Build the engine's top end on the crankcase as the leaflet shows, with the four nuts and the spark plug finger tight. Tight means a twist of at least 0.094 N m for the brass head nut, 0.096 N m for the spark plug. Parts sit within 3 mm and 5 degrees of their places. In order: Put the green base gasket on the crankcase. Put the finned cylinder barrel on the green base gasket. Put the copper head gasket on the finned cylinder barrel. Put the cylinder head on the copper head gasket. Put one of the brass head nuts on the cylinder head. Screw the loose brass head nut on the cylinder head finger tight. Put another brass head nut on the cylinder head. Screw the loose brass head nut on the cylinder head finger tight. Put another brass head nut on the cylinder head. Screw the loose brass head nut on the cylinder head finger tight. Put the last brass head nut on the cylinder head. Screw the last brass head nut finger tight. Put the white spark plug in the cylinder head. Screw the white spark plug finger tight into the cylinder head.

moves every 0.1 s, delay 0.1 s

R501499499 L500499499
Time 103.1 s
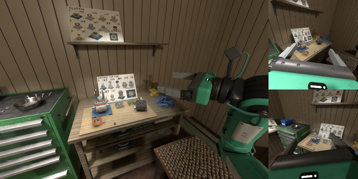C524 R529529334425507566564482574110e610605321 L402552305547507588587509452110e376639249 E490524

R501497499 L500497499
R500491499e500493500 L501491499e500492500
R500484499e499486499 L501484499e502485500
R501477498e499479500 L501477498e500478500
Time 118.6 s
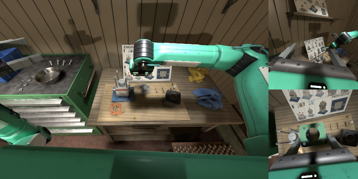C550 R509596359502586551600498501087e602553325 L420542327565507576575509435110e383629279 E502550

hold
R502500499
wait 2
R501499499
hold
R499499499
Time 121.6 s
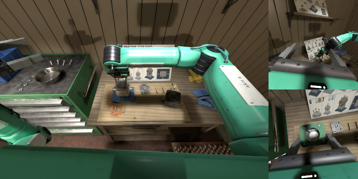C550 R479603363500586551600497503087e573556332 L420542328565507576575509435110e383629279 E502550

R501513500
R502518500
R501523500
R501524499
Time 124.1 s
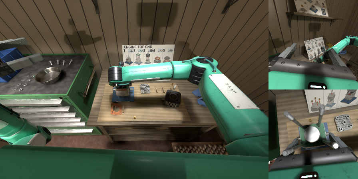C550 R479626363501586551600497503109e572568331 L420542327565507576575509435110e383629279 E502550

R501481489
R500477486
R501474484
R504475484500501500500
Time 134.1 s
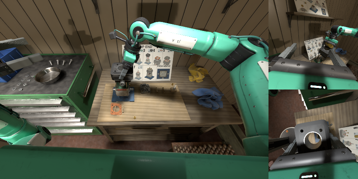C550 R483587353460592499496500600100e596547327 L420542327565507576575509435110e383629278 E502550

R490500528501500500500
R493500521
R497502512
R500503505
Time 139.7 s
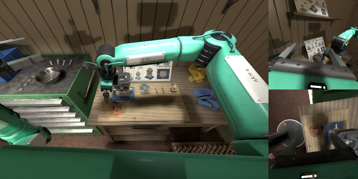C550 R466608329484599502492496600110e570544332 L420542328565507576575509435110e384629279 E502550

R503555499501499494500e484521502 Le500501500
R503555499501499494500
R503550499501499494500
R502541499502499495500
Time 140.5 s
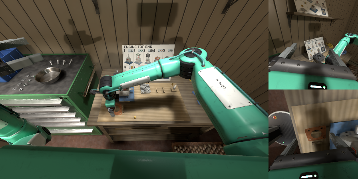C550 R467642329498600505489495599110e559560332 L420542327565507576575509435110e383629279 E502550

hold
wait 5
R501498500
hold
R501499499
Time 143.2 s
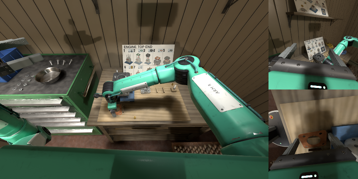C550 R467655332498600504488496599100e557568332 L420542327565507576575509435110e383629279 E502550

hold
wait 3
R500496498
R500492497
R499485495
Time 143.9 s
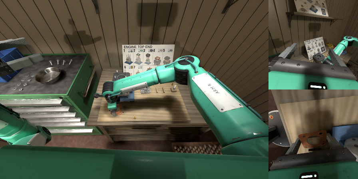C550 R467654332498600504488496599088e557568332 L420542327565507576575509435110e383629279 E502550

R499479495500501500500
R500472496500506499500
R503466497500511497500
R505459501500519496500
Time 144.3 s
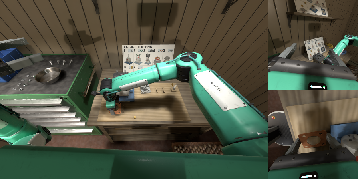C550 R466646330498600504492496600088e557563332 L420542327565507576575509435110e383629279 E502550

R507454504499527495500
R510451507498532494500
R511450508497535494500
R510449509496536494500e500472498
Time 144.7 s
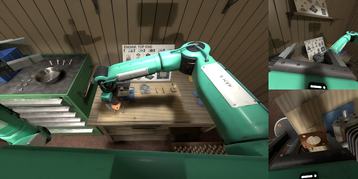C550 R469628332506600502527496596088e558553332 L420542327565507576575509435110e383629279 E502550

R510449508496536494500e502472497
R511452510495536495500e505477497
R513458512494536496500e509481497
R517466518494536497500e514487498
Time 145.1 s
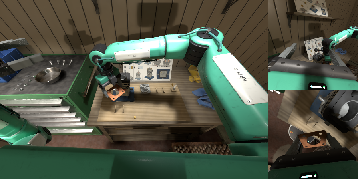C550 R473608336513599491572497569088e560541331 L420542327565507576575509435110e383629279 E502550

R521476524494536497500
R523488527494533498500
R521495526495527499500
R516498520496519500500
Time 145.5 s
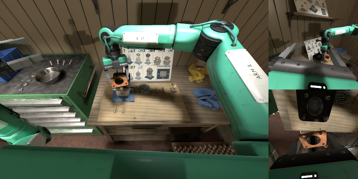C550 R481597346508597476597498524088e567538330 L420542327565507576575509435110e383629279 E502550

R510499512498512500500
R505500504499506500500
R502499500
hold
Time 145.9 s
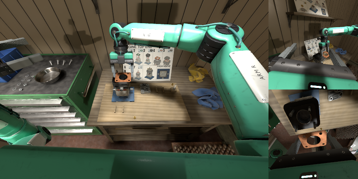C550 R485597352502596471600499504088e570539330 L420542327565507576575509435110e383629278 E502550

hold
R500500503
R498501509
R494503518
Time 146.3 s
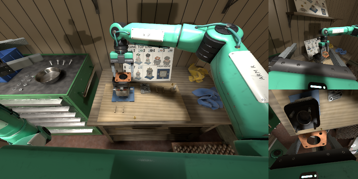C550 R485597354502596471600499504088e570539331 L420542327565507576575509435110e383629279 E502550

R491504524501500500500
R490505526
R492506524
R495507516
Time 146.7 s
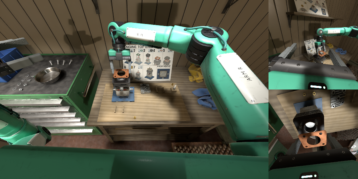C550 R481599364503596471600498504088e562542331 L420542327565507576575509435110e383629278 E502550

R498508508501500501500
R500507503
R501506500
R501504499
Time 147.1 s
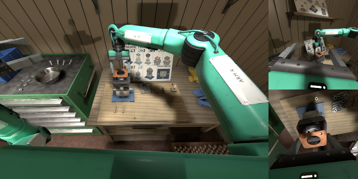C550 R479603368502596472600499504088e558544331 L420542327565507576575509435110e383629278 E502550

R501502498
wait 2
R501499499
hold
R501500499
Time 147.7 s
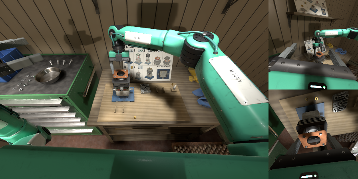C550 R479604368502596472600499504088e558545331 L420542327565507576575509435110e383629278 E502550

R501502499
R501505499
R501508499
R501511499
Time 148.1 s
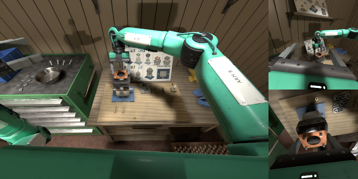C550 R479606368502596472600499504088e558546331 L420542327565507576575509435110e383629278 E502550

R501511499
R501510498
R501506498
R501504498
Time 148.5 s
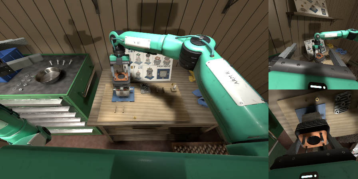C550 R479610368502596472600499504088e557548332 L420542327565507576575509435110e383629278 E502550

hold
R501503498499500501500
hold
hold
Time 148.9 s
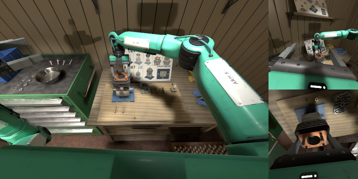C550 R479610368503596472600498504088e557548332 L420542327565507576575509435110e383629279 E502550

R501503498500500501518
hold
hold
hold
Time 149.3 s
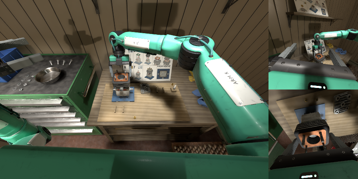C550 R479611368503596472600498504106e557549332 L420542327565507576575509435110e383629279 E502550

hold
hold
R501498500
R501494501
R502486503500500500500
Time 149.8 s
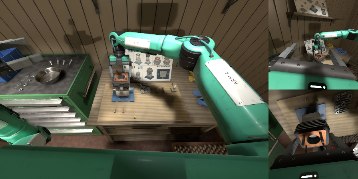C550 R479611368502596472600499504106e557549332 L420542327565507576575509435110e383629279 E502550

R504479503
R512476504503500500500
R521477504505500500500
R534481503508499500500
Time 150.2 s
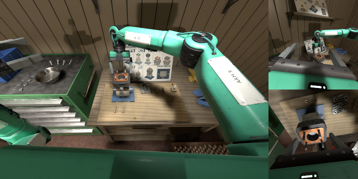C550 R481604370502596473600499504106e558545331 L420542327565507576575509435110e383629278 E502550

R544486501511499501500
R551489499513498501500
R553492498514498501500
R548500499514498500500
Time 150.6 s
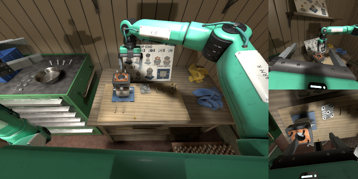C550 R498597371502599488600499505106e579537329 L420542327565507576575509435110e383629278 E502550

R540511500514499500500
R529526501514499501500
R521538501514498501500e526511493
R515548501514498501500e518515496
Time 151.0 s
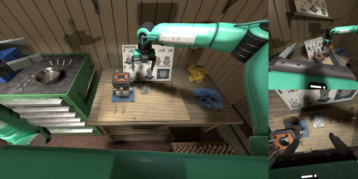C550 R514602372500600509600499507106e598536324 L420542327565507576575509435110e383629279 E502550

R512552502514498501500
R511553502514498501500
R510552502514498501500
R509547501513499502500
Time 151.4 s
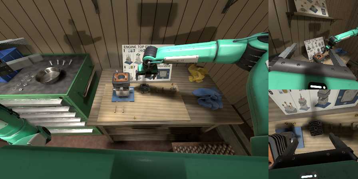C550 R520624373498596529599499511106e605544323 L420542327565507576575509435110e383629279 E502550

R508540500511499502500
R506528500508499501500e502517500
R504517500505499500500
R501507500503500500500
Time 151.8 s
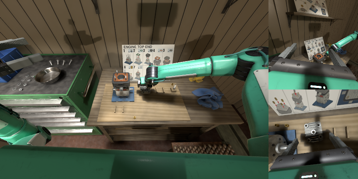C550 R523641374495590544599499512106e607554323 L420542327565507576575509435110e383629278 E502550

R501502499
hold
hold
R501501500500500500494
R501504502
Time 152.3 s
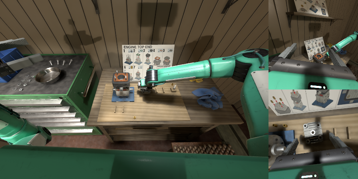C550 R523643374495589546599499512106e607555323 L420542327565507576575509435110e383629278 E502550

R500509504
R500513506
R499517508
R499519510
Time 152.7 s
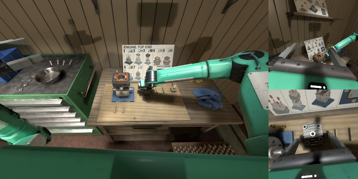C550 R523647376495589546599499512100e606558323 L420542327565507576575509435110e383629278 E502550

R500518509
R500515508e492509503
R500510504
R500504502
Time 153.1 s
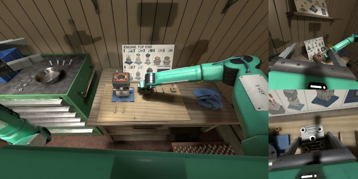C550 R522655380495589546599499512100e603563324 L420542327565507576575509435110e383629278 E502550

R501501500
hold
hold
hold
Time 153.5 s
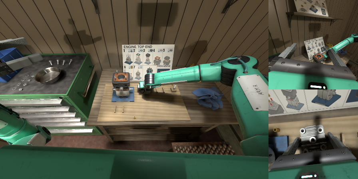C550 R522656381495589546599499512100e602564325 L420542327565507576575509435110e383629279 E502550

R501499499500500500460
R501499499500500500460
R501499500500500500460
R501499500500500500490
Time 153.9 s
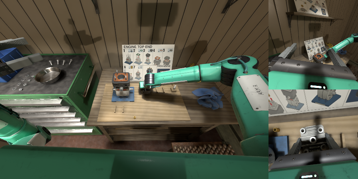C550 R522656381495589546599499512078e602564325 L420542327565507576575509435110e383629279 E502550

R501499499500500500490
R500499499500500500490
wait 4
R501495499
R500490499500498500500
R497479500500494500500
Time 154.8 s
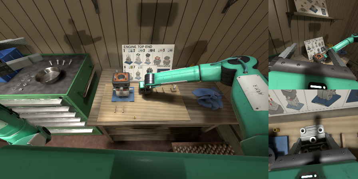C550 R522656381495589546599499512078e602563325 L420542327565507576575509435110e383629278 E502550

R494470501501489500500
R489459503500482501500e505473498 Le501500500
R485451504500476501500e503468498
R482446505500472500500e505468496
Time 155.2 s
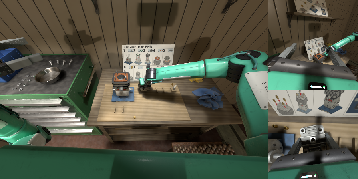C550 R519645382488589544596499528078e605556324 L420542327565507576575509435110e383629278 E502550

R482446504500469500500e504475496
R481446504500468500500e501478497
R482446504501468501500
R481445504501468501500
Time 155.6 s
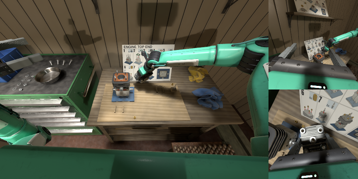C550 R511623384471589534575499566078e606544322 L420542327565507576575509435110e383629278 E502550

R482447504500468500500
R477453505500467500500
R474461507500468500500
R471473509501471501500
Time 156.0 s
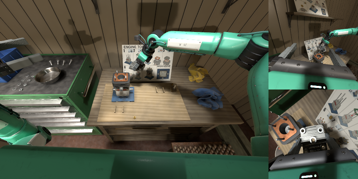C550 R503602386459589517537499593078e603542323 L420542327565507576575509435110e383629278 E502550

R471483509501475501500
R477492507501482500500
R485496505501489500500
R494498502
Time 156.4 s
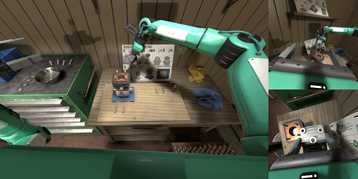C550 R491594389455589501501500600078e589545328 L420542327565507576575509435110e383629278 E502550

hold
R502498499500500500500
hold
hold
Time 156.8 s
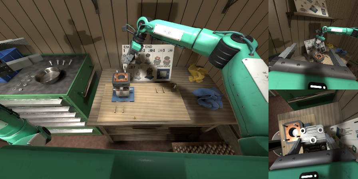C550 R489594391455589499497499600078e586546329 L420542327565507576575509435110e383629278 E502550

hold
hold
R499498493
R497499488
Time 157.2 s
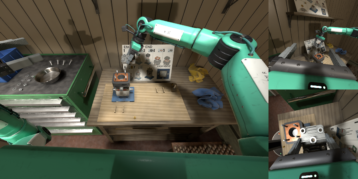C550 R489594391455589499497500600078e586546329 L420542327565507576575509435110e383629278 E502550

R493500479
R489501471
R485502464e505495498
R483503461e504495498
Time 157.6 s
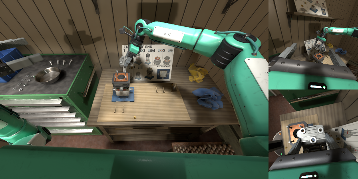C550 R486595383455589499497499600078e588545329 L420542327565507576575509435110e383629278 E502550

R485503463e501495499
R488504469
R492505479
R496506488
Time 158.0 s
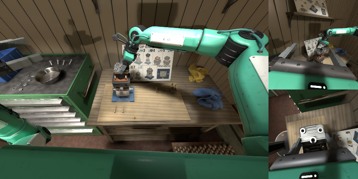C550 R479597368455589499497499600078e589542328 L420542327565507576575509435110e383629279 E502550

R500506494
R501506497
R501504499
R501501499
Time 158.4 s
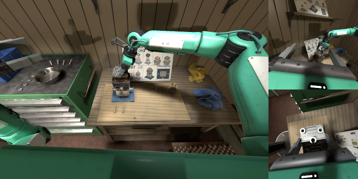C550 R478601365455589499497500600078e589543328 L420542327565507576575509435110e383629278 E502550

R501499499
hold
hold
R501501498
R501505498
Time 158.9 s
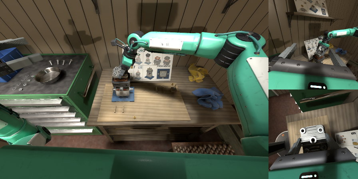C550 R478601365455589499497500600078e589544328 L420542327565507576575509435110e383629279 E502550

R501509499
R501511499
R501511499
R501509498
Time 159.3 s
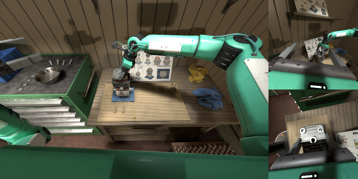C550 R478605365455589499497500600078e589546329 L420542327565507576575509435110e383629278 E502550

R502505499
R502502499
hold
R501500499
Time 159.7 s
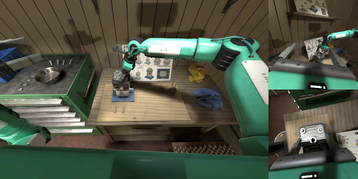C550 R478609365455589499497499600078e589548329 L420542327565507576575509435110e383629279 E502550

hold
hold
R501501499500500500518
hold
hold
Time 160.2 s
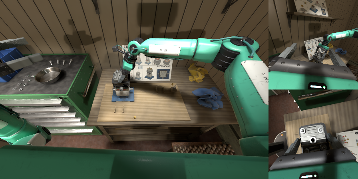C550 R478609366455589499497499600096e589548329 L420542327565507576575509435110e383629279 E502550

R501499498
hold
hold
hold
R503495499
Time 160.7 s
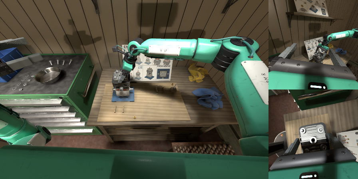C550 R478609365455589499497499600096e589548329 L420542327565507576575509435110e383629279 E502550

R505491499
R508485499
R511480499
R512476499
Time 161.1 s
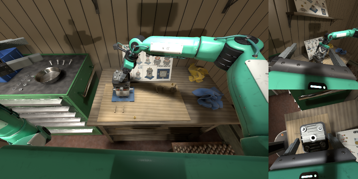C550 R480605365455589499497499600096e591547328 L420542327565507576575509435110e383629279 E502550

R512477498
R509483499
R506489499
R503494499
